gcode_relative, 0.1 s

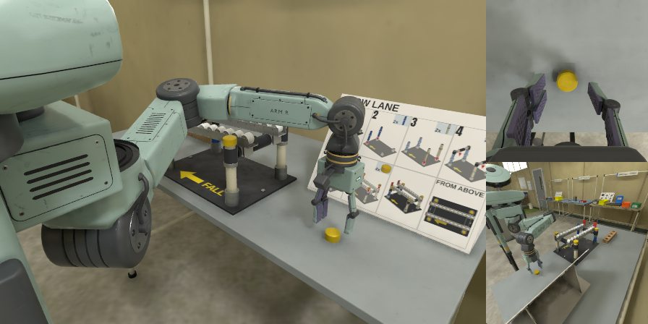R 682 -121 52, 0 0 -100, -3 -100 0, 62. Base. Camera 100 -402 485, 65 64 -42, 69 -72 -2

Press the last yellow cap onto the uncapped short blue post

G91 G1 X-0.5 Y0.0 Z-8.7
